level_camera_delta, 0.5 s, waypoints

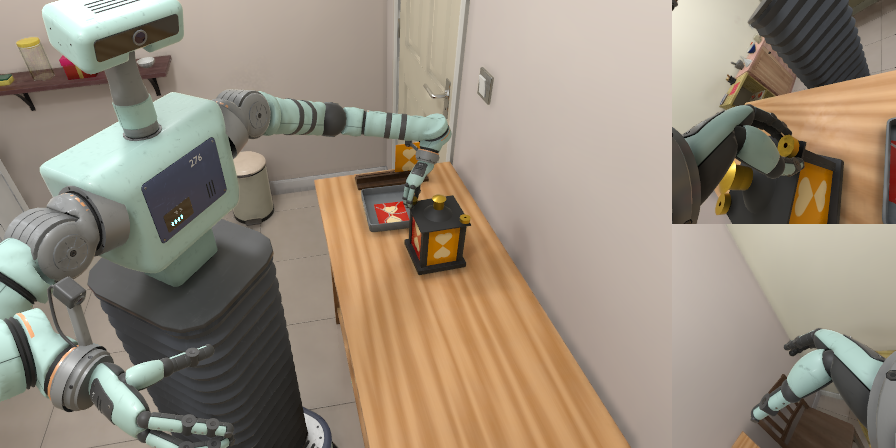R -149 426 270, 90 27 35, 36 -1 -93, 81, tips 13 -10 103, 18 89 104, 3 90 105. L 167 832 1108, -1 100 0, 51 0 86, 32, tips 13 -17 104, 20 -63 106, 5 -62 105. Base. Camera 1008, -4 63 77, 100 6 0

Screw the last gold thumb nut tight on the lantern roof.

R500500500500500500500 L500500499501431500501t500501500i500500500m500500500 B500500500
